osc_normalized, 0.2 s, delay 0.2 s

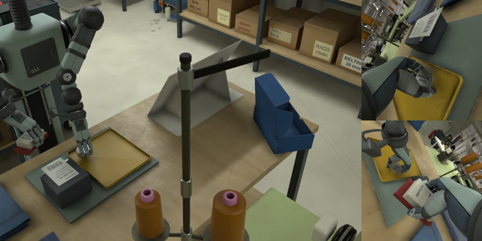R 417 -237 982, 0 1 -100, 91 41 0, 50, tips 12 7 104, 18 69 106, 3 70 105, -11 70 102. L 470 -94 871, 1 1 -100, -92 40 0, 50, tips 13 -8 105, 18 -71 105, 3 -71 105, -11 -66 102. Base. Camera 1447 -605 1808, -54 57 -61, 73 68 -1

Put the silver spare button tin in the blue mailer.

[-0.002, -0.001, 0.001, 0.000, 0.000, 0.000, 0.13, 0.000, 0.000, 0.000, 0.000, 0.000, 0.000, 0.000, 0.000, 0.000, 0.000, 0.000, 0.000, -0.054, 0.252, 0.096, 0.000, 0.000, -0.016, 0.12, 0.000, 0.000, 0.000, 0.000, 0.000, 0.000, 0.000, 0.000, 0.000, 0.000, 0.000, 0.000, 0.000, 0.000, 0.000]
